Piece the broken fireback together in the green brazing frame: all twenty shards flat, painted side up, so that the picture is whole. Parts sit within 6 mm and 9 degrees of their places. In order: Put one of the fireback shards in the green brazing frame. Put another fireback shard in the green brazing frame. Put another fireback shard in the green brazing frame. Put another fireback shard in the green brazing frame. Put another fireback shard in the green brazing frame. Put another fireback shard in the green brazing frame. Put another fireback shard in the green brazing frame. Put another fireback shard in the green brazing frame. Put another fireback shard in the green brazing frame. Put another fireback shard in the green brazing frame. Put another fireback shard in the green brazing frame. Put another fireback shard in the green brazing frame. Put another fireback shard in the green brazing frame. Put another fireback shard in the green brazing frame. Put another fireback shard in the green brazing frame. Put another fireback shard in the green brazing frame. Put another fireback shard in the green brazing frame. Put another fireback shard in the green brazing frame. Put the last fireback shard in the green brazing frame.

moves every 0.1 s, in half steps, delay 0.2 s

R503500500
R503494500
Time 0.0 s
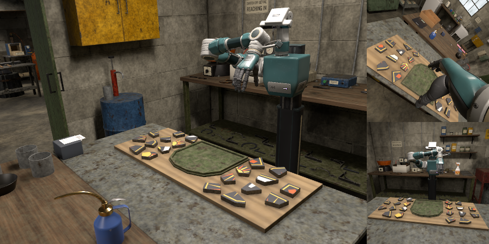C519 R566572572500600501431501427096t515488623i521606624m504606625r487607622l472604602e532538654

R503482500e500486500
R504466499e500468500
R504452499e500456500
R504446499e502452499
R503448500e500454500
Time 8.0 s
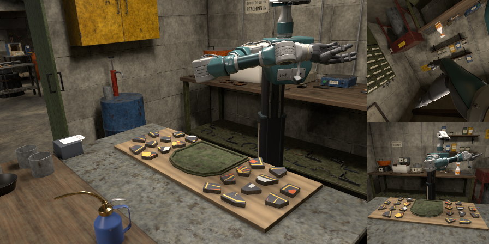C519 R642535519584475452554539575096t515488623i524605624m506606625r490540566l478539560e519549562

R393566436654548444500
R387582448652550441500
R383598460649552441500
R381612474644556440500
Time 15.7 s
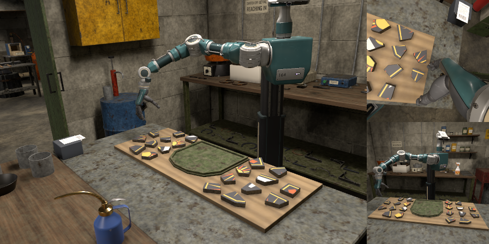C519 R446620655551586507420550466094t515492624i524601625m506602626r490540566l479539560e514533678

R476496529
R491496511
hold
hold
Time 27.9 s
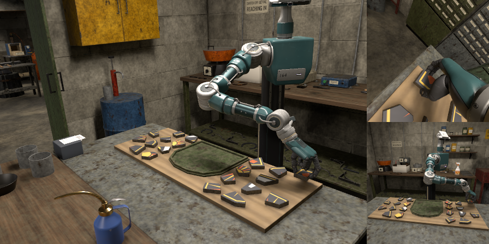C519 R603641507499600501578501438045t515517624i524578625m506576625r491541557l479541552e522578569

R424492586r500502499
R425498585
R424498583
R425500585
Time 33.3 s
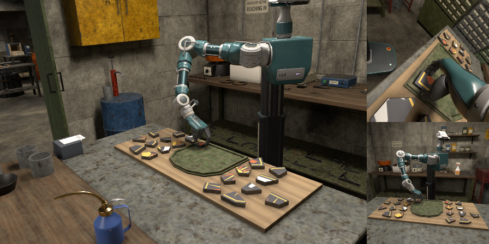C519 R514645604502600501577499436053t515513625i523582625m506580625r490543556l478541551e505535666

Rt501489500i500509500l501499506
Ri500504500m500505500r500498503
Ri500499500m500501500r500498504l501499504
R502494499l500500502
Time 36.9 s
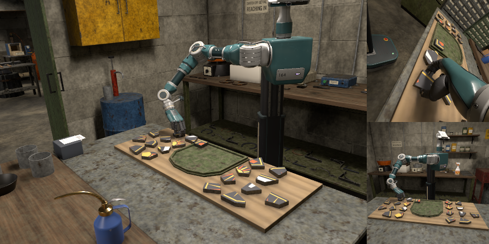C519 R485649645501600500555499417044t515517624i524577626m506575625r490540563l479539557e520544685

Rr500500497l500501498
Rr500500497l501501498
R500492497
R502482496t503538488r500501498l500501498e493486493
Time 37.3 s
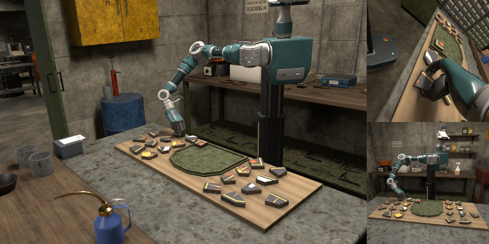C519 R485649645501600500555499417043t515517624i523576626m506574625r490540560l479540554e520544685

R507460493500494500500
R514442485501486502500
R528442463500468500500r499501499l500501499
R541456444500448500500
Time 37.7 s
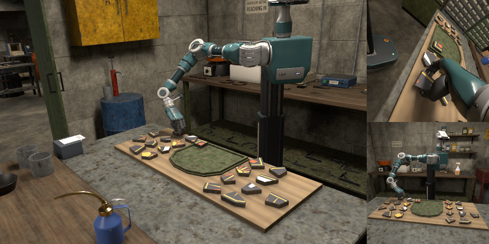C519 R485645645501600500558499418043t515517624i523576626m506574625r491541558l479541552e520540685

R549476431500434500500
R551488430500432500500r500501499l500500499e455488446
R552494431502434499500e453490440
R551496434502434499500e452496436
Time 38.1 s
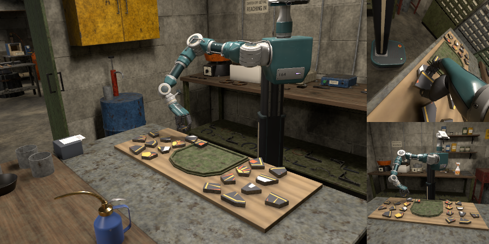C519 R493637634500600500583500444043t515517624i523576626m506573625r490541557l478542552e517533681

R553496433500432500500e455504436
R552498431499432498500e455504429
R552498431499434498500e456510424
R552498431502434499500e459512426
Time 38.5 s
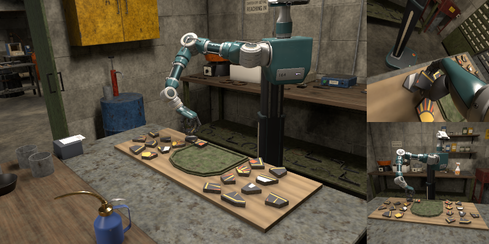C519 R501637623500600500598500481043t515517624i523576626m506573625r490542556l478542551e508531669

R552498431500434500500
R552500431500434500500
R551502434500436500500
R549504438502438499500
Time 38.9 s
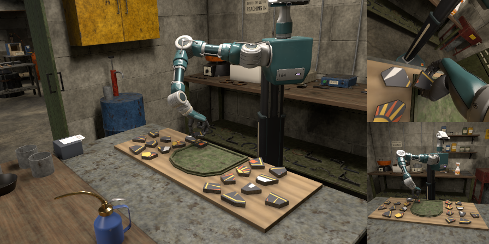C519 R512637608501600500594499533043t515517624i523576626m506573625r490542556l478542551e500533655

R541508447502446499500
R534510458500456500500
R523510474500470500500
R514510488500482500500
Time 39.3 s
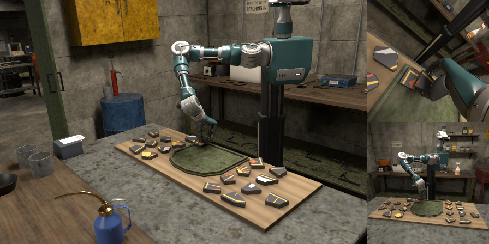C519 R520639596501600501573498568043t515517624i523576626m506573625r490542556l478542551e495539638

R505506497500492500500
hold
hold
hold
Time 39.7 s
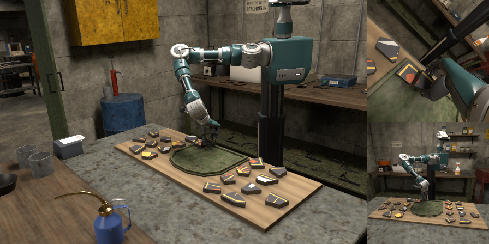C519 R523641594501600502565498576043t515517624i523576626m506573625r490542556l478542551e494542631

hold
hold
R502496503
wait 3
R501498502498498501500
R502502503498496501500
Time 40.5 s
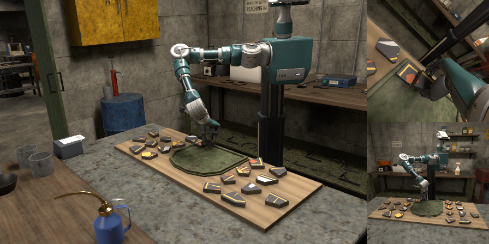C519 R523641594501600501565498576043t515517624i523576626m506573625r490542556l478542551e494541631

R503504505497496500500
R503508505
R503508505
R502508503t502538488m500481494r500501500
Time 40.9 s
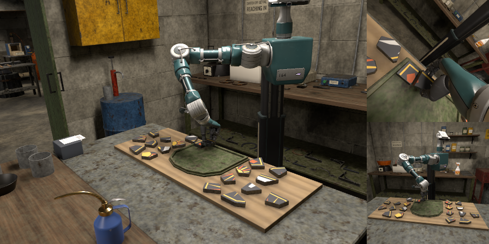C519 R523641594501600500563499577043t515517624i523576626m506573625r490542556l478542551e494541631

R502508503
R501508504
R501508504
R502506503
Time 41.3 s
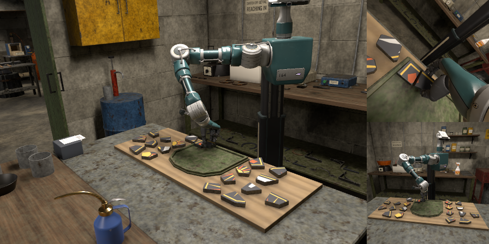C519 R523644595501600500563499577043t514517624i524576626m507574626r490543556l478542551e494542630

R504504502
hold
hold
hold
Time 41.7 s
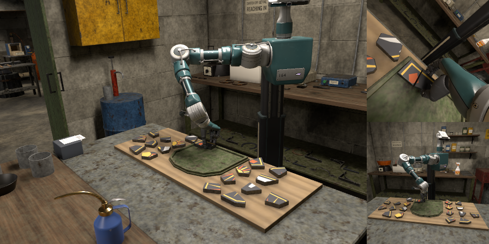C519 R523645595501600500563499577043t514517624i524576626m507574626r490543556l478542551e494542629

R501498502t502520496i499491498m499490497
Rt500501500i500500501m500499500
Rt500499500i500501500m500501500
Rt500499500i500502500m500502500
Rt500499500i500502500m500502500
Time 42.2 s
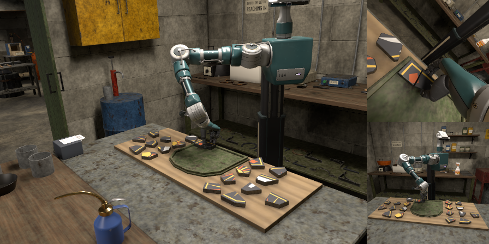C519 R523646595501600500563499577045t514516624i524577626m507574626r490543556l478542551e494542629

Rt500498500i500503500m500503500
Rt501493500i500508500m500508500r500500503l500499503
Rt501490499i500512499m500512499r500499504
Rt501487499i500516499m499516499r500497505l501498506
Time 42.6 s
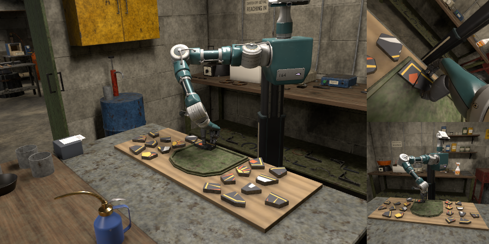C519 R523645595501600500563499577051t514513625i524580626m507578626r490543556l478542551e494542629

Rt501485500i500517500m499517500r500498505l500499503
Rt501487500i500514499m500515500r500500504l500500503
Rt500491500i500506500r500501503l500500502
Rr500500502
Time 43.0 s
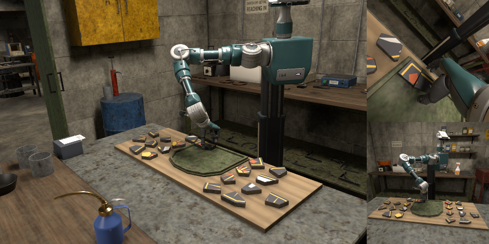C519 R523645595501600500563499577088t515496624i524601626m506597626r490540562l478540556e494542629

Rt500499500r500500502
R503496500l501500501
R503490500r500499501
R511476492500504500500r500499501
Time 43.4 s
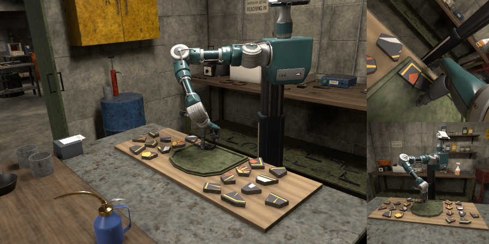C519 R523645595501600500563499577096t515490624i524603625m507603625r490541565l478540558e494542629

R527458476501510502500l500499501
R546454455501520502500
R564468438500530500500
R573486426500538500500
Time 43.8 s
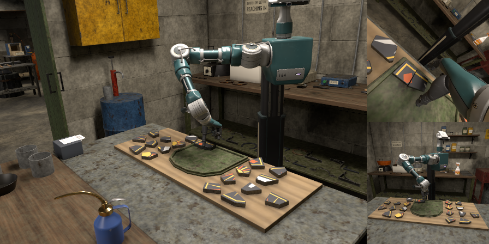C519 R525641593501600500566499575096t515491624i524603625m507603625r490540566l479540559e494542630

R576496424500542500500
R575498422500542500500
R576498424500542500500
R576500424499540498500
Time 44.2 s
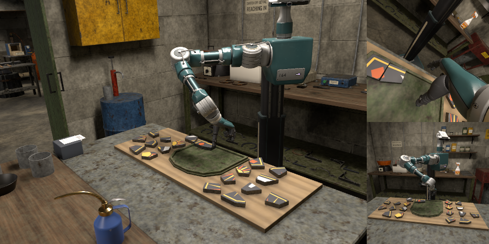C519 R539637578500600501584499555096t515490624i524603625m507603625r490540566l479539559e493545623

R577500426497540500500
R575502427497542500500
R575504427500542500500e512518440
R571510430500540500500e515516438
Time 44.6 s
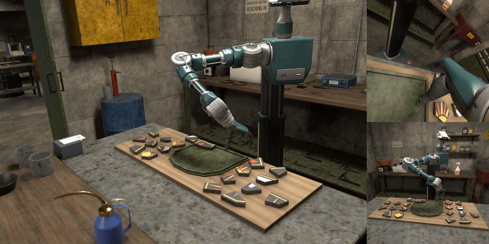C519 R554637562500600501596500529096t515490624i524603625m507603625r490540566l479539559e494549612

R562518436499536498500
R546522455497528500500
R527524479497518500500
R511518495498510501500
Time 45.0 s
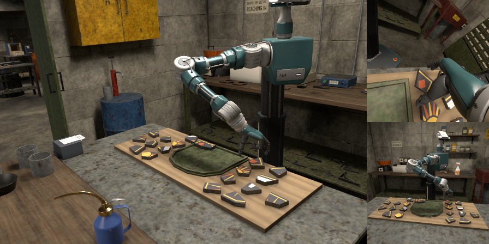C519 R567640549501600502600499503096t515490624i524603625m507603625r490540566l479539559e497553599

R503510500
hold
hold
hold
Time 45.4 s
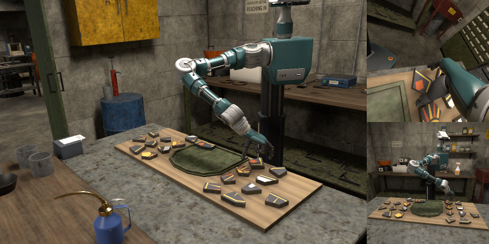C519 R569643547500600502600500497096t515490624i524603625m507603625r490540566l479539559e498555596

R504512502t500507500i500494500m499494500
R504524502497502500500t500512500i500489500m499489500
R504532502t500512500i500488500m500488500
R503528500t500512500i500489500m500488500
R502518503t500513500i500488500m500488500
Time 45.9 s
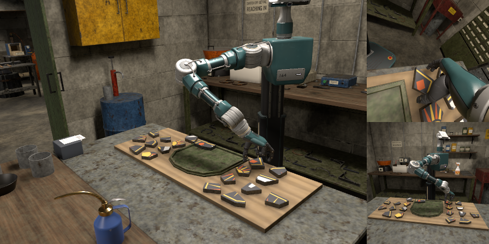C519 R569646546501600501600499496080t515500624i524594625m506595625r490540566l479539559e499556595

Rt500513500i500488500m500488500
Rt500512500i500489500m500488500
Rt500498500i500501500m500488500
Rt501506499i499497499m500498499r500500499
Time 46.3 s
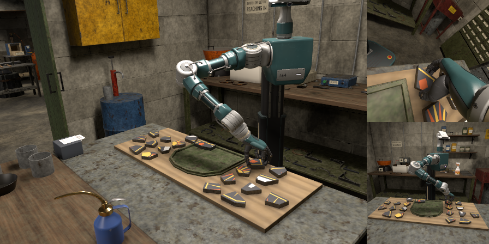C519 R569649546501600500600499496055t515512624i524582626m506581625r490540566l479539559e499557594

R501500502t502522497i499490499m500492497r500500497l500501498
Rt503538491i499483497m500487495l501500497
Rt503538490i499482497m499484495r500500497l501501497
Rt503539490i498480497m499482495r500500497l501501498
Rr500500497l500500498
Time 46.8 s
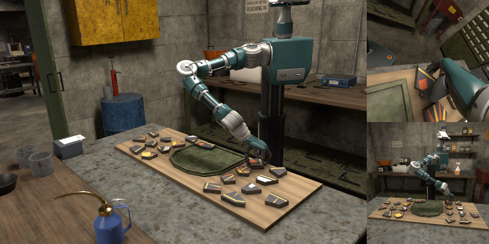C519 R569649546501600500600499496053t515512624i524580625m506579625r490540565l478539558e499557594

Rr500500497l500500498
R504496502m500482495r500500497l500500498
R504490502
R501476502500498500500t503539489i499480496r500501497l500501498
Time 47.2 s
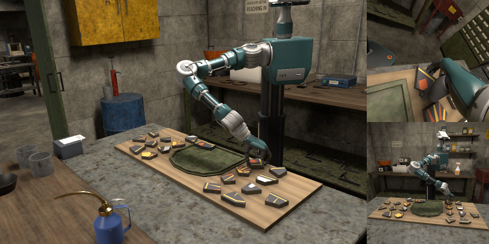C519 R569649546500600501600500496052t515513624i523580625m506579625r490540561l479540555e499557594

R500456503500496500500
R486444512500484500500
R468442528500464500500r499501499l500501498
R450454543500448500500
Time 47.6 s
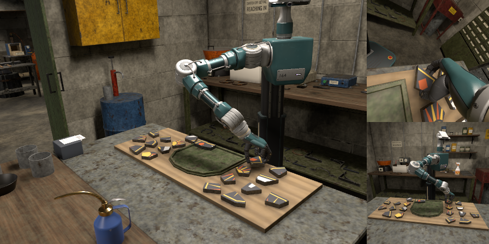C519 R569645547501600501600500498052t515513624i524580625m507579625r491540557l479541553e499556595

R440472550500440500500
R435492554500440500500r500502499
R437502552502442499500
R445512547503448500500
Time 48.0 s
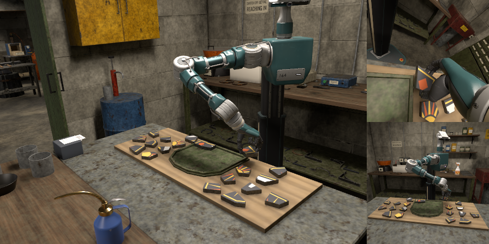C519 R560637553501600500596499528052t515513624i524580625m507579625r490541556l478542551e496553602

R458522535501454502500
R475526523501466502500
R488522514501478502500e506506481
R497514507500488500500e504500485
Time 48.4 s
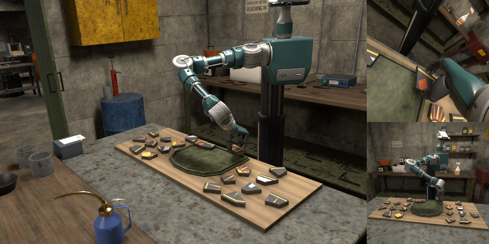C519 R549639562501600500580499560052t515513624i524580625m507579625r490543556l478542551e496552604

R501504502500494500500
hold
hold
hold
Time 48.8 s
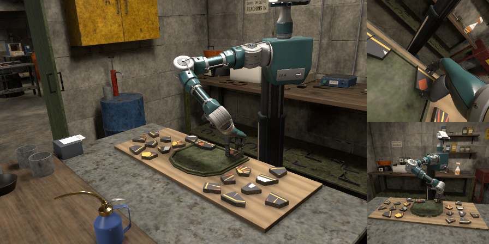C519 R547643563501600501573498569052t515513624i524580625m507579625r490543556l478542551e497553601

R502498503500502503500
R502500503500506503500
R502504503
R503506500
R506504501
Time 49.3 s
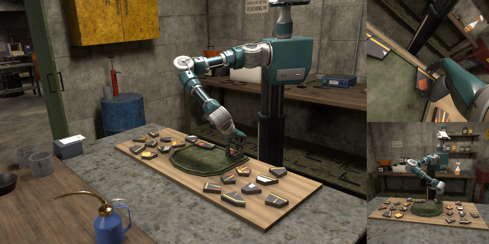C519 R547644564500600501574499567052t515513624i524580625m507579625r490543556l478542551e497553601

R507502503
Rt505539489
hold
hold
